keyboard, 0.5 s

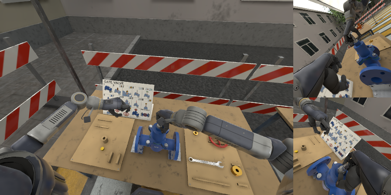R 65 512 308, -24 97 -7, -28 0 96, 15, tips 17 25 106, 17 68 108, 6 44 72, -10 41 64, -22 40 56. L -124 518 390, 44 89 9, -87 45 -19, 13, tips 18 -27 107, 17 -67 107, 6 -43 74, -10 -40 66, -22 -39 59. Base. Camera 1515, 0 70 71, 100 0 0

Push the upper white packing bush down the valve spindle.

R> d1 r3 s2 k1 q20 j1 little 1 0 2
